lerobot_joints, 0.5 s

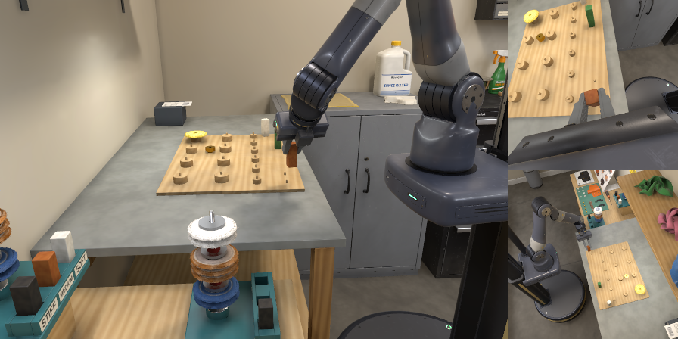R joints -16 33 105 -46 62 -48, 428 -39 1004, 4 -65 -76, -100 -6 0, 21. Torso joints 566. Base. Camera 653 862 1302, -14 -92 -36, -99 15 -2
{"j1.pos": -16.1, "j2.pos": 32.8, "j3.pos": 105.2, "j4.pos": -45.6, "j5.pos": 62.1, "j6.pos": -47.8, "grip.pos": 19, "t1.pos": 566.4, "forward.pos": 0.0, "left.pos": 0.0, "turn_left.pos": 0.0}

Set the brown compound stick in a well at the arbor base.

{"j1.pos": -27.5, "j2.pos": 34.4, "j3.pos": 102.9, "j4.pos": -50.0, "j5.pos": 57.4, "j6.pos": -53.9, "grip.pos": 0, "t1.pos": 566.5, "forward.pos": 0.0, "left.pos": -0.1, "turn_left.pos": 0.0}
